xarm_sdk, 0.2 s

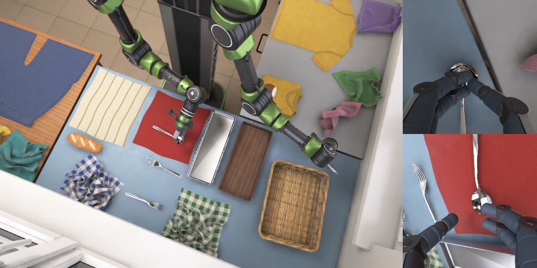R 359 119 74, 43 -8 -90, -89 15 -44, 31, tips 0 -25 145, 12 24 146, -12 24 146. L 175 760 37, -12 7 -99, -85 50 14, 0, tips 0 5 145, 12 -5 146, -12 -6 146. Base. Camera 583 305 1268, -22 -8 -97, -36 93 1
right.set_servo_cartesian([359.4, 118.8, 73.5, -154.2, -0.1, -99.9])
right.set_gripper_position(212)
right.move_thumb(0.0, -24.7, 145.2)
right.move_index(11.5, 23.7, 146.3)
right.move_middle(-11.5, 24.0, 146.2)
left.set_servo_cartesian([174.8, 759.9, 37.4, 172.0, -0.2, -120.5])
left.set_gripper_position(0)
left.move_thumb(0.0, 5.2, 144.7)
left.move_index(11.5, -5.5, 146.0)
left.move_middle(-11.5, -5.6, 145.8)
base.move(0.0, 0.0, 0.0)

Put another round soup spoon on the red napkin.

right.set_servo_cartesian([393.8, 113.8, 72.5, -159.6, 0.1, -98.9])
right.set_gripper_position(209)
right.move_thumb(0.0, -24.2, 145.1)
right.move_index(11.5, 23.1, 146.3)
right.move_middle(-11.5, 23.3, 146.2)
left.set_servo_cartesian([178.3, 757.2, 38.3, 174.1, 0.0, -119.5])
left.set_gripper_position(46)
left.move_thumb(0.0, 11.2, 145.7)
left.move_index(11.5, -10.5, 147.0)
left.move_middle(-11.5, -10.6, 146.8)
base.move(0.1, 0.0, 0.0)
